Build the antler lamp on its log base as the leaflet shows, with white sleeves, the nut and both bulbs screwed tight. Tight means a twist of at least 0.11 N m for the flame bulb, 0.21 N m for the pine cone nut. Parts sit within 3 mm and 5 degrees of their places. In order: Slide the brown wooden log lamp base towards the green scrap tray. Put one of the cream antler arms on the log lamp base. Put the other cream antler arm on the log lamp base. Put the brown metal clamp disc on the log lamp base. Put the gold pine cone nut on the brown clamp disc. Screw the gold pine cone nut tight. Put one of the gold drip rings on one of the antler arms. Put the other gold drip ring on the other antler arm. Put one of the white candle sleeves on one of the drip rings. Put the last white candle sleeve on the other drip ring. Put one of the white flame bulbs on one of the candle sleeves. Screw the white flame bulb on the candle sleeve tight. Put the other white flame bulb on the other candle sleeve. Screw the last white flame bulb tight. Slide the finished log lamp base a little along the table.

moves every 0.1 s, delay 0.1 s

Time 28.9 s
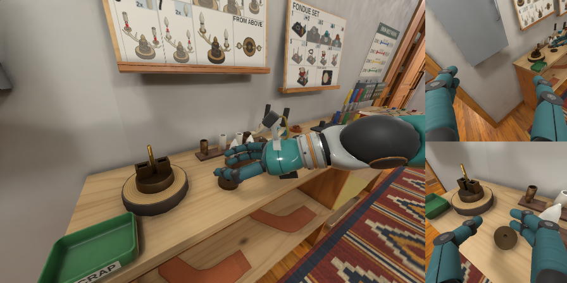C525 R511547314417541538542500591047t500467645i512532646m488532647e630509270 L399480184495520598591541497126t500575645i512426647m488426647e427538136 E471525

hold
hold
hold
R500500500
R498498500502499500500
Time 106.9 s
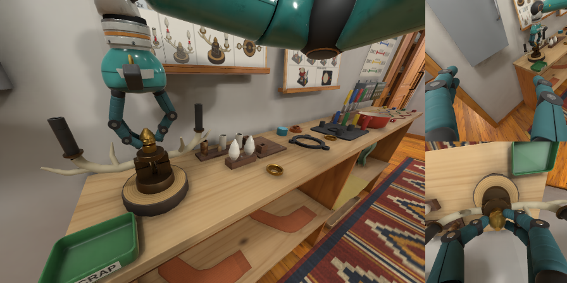C525 R471529313495599509410499456023t500480645i512520647m488520647e547483314 L399481184495520598591541497126t500575645i512426647m488426647e427538136 E471525

R500502501501491499500t500497500i500503500m500503500
R501503501501486499500t500496500i500504500m500504500
R501502501501481499500t500497500
R500501500502468497500t500499500m500503500
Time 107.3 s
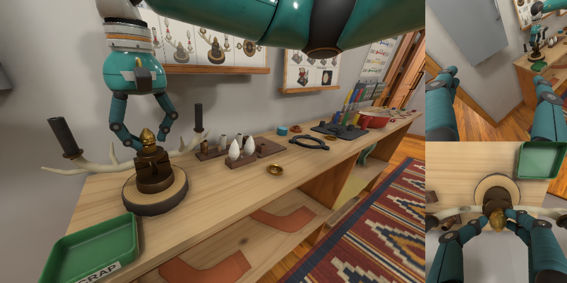C525 R471530313495599509418501442030t500476645i512524647m488524647e547483314 L399481184495520598591541497126t500575645i512426647m488426647e427538136 E471525

R499500500503455496500
R499500500503449495500i500501500
R499500500502447495500t500499501
R500500500502447495500
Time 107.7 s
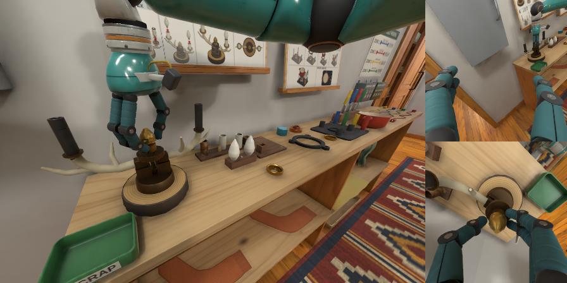C525 R471530313495599509472508404032t500476645i512525647m488526647e548480315 L399481184495520598591541497126t500575645i512426647m488426647e427538136 E471525

R500499500503448496500
R499499500503447496500t500499500
R499500499503447495500
R499501499503448495500
